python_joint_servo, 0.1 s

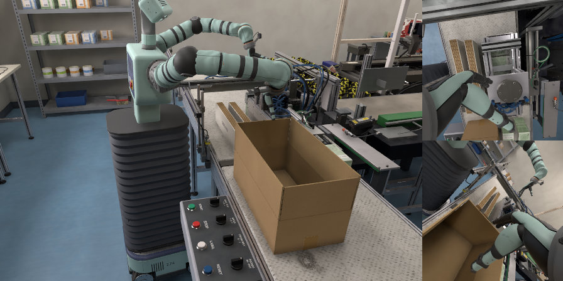R joints 17 116 -28 83 -52 92 51, 363 -515 348, 13 -3 -99, 22 98 0, 81, tips 13 -10 103, 18 89 104, 3 90 105. L joints 110 42 -95 71 -80 69 -28, 609 18 376, 49 -73 -47, 27 -38 88, 81, tips 13 10 103, 18 -89 104, 3 -90 105. Torso joints 316. Base. Camera -191 -1456 780, 29 84 -46, 94 -33 0
right.servo_j([0.301, 2.019, -0.494, 1.445, -0.907, 1.606, 0.892])
right.gripper.move(0.081)
right.move_thumb(0.013, -0.010, 0.103)
right.move_index(0.018, 0.089, 0.104)
right.move_middle(0.003, 0.090, 0.105)
left.servo_j([1.923, 0.725, -1.660, 1.246, -1.388, 1.211, -0.491])
left.gripper.move(0.081)
left.move_thumb(0.013, 0.010, 0.103)
left.move_index(0.018, -0.089, 0.104)
left.move_middle(0.003, -0.090, 0.105)
torso.move(0.316)
base.move(0.000, 0.000, 0.000)

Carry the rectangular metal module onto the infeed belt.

right.servo_j([0.299, 2.017, -0.498, 1.437, -0.906, 1.610, 0.882])
left.servo_j([1.926, 0.718, -1.661, 1.242, -1.390, 1.212, -0.487])
base.move(0.003, 0.012, 0.055)
